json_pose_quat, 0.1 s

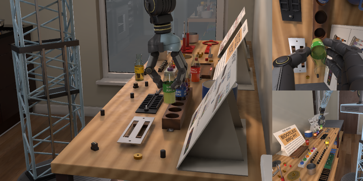R 845 97 155, 5 8 -100, 73 68 9, 40, tips 0 -30 176, 30 22 177, 0 33 179, -30 23 177. Base. Camera 1930 -724 546, -81 51 -30, 54 84 -3
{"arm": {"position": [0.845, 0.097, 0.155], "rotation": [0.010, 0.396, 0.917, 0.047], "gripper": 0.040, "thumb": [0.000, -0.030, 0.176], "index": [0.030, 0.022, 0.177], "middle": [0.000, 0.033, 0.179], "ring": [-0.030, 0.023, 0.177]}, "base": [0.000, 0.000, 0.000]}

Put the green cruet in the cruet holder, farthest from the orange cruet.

{"arm": {"position": [0.878, 0.088, 0.151], "rotation": [0.015, 0.395, 0.917, 0.051], "gripper": 0.024, "thumb": [0.000, -0.013, 0.170], "index": [0.030, 0.017, 0.176], "middle": [0.000, 0.013, 0.174], "ring": [-0.030, 0.018, 0.175]}}
